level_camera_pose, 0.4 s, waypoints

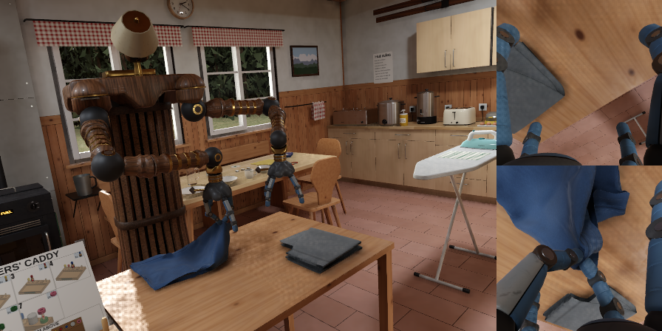R -168 522 1462, 1 100 1, 83 -1 56, 0, tips 0 -6 176, 126 0 173, 0 14 176, -115 0 177. L 120 502 1670, 0 100 1, -70 0 72, 195, tips 0 110 179, 110 0 179, 0 -110 178, -110 0 178. Base. Camera 1481, -2 20 98, 100 10 0
R458631615501600501583499556000t500500500i500500500m500500500r500500500 L530626667500600501430500572195t500500500i500500500m500500500r500500500 B500500500

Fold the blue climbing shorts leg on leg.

R464636619501600501583498556000t500527479i502500498m500463470 L530626667500600500430500571195m500501501
